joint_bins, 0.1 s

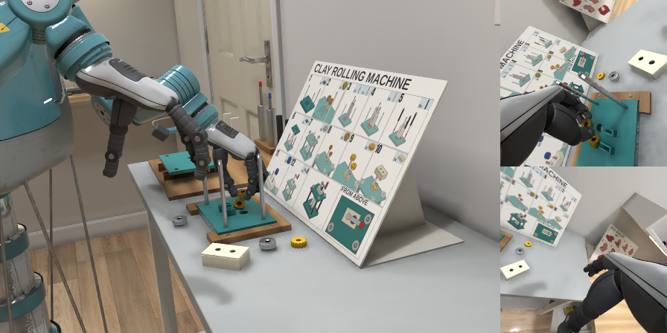R joints 27 38 -24 130 26 -98 40, 439 -228 211, 0 0 -100, 100 0 0, 96, tips 15 -12 123, 21 106 124, 4 106 125. L joints 22 13 -42 102 -5 -80 34, 467 101 60, 1 14 -99, -99 13 0, 15, tips 14 -34 124, 24 -62 125, 6 -64 125. Torso joints 381. Base. Camera 679 -814 393, -20 94 -29, 98 18 -8

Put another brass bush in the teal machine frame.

128 128 128 128 128 128 128 255 128 128 128 128 128 128 128 128 128 128 128 128 127 128 128 128 1 128 128 128 128 128 128 128 128 128 128 128 128 128
